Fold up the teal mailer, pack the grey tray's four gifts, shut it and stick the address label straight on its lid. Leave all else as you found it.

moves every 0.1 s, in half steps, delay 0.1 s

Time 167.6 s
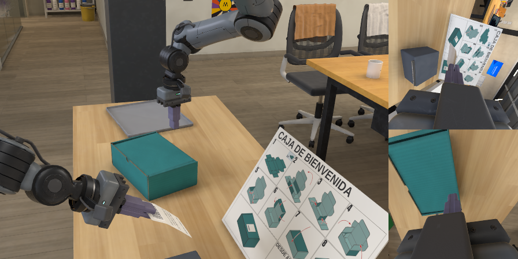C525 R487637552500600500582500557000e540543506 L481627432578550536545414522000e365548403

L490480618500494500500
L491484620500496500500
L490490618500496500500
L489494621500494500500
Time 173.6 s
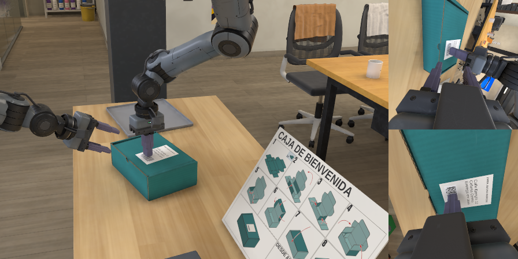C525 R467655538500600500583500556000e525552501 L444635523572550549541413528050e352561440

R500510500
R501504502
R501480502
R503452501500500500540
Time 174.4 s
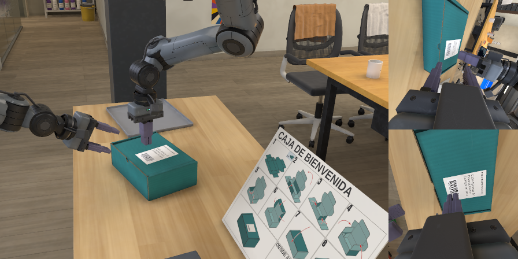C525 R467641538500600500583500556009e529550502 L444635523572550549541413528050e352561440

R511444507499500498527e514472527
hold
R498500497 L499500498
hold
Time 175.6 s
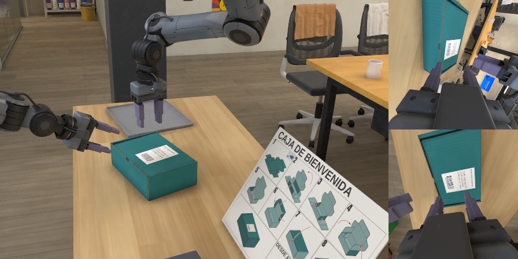C525 R469629540500600500583500556050e533545506 L444635523572550549541413528050e352561440

done
